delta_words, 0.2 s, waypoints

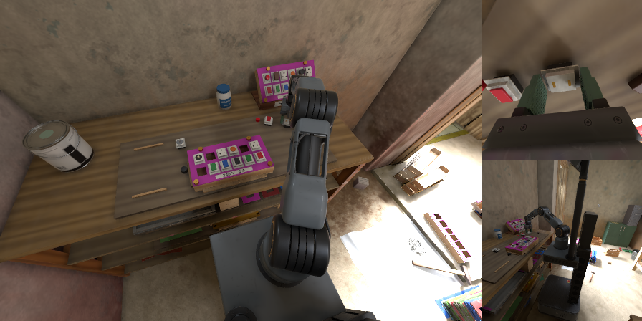R 228 628 675, -1 100 1, 98 1 -22, 51. Base. Camera 677, 0 82 57, 100 0 0

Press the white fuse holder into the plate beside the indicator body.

R right 0 tipaway 0 close 40 B500500500
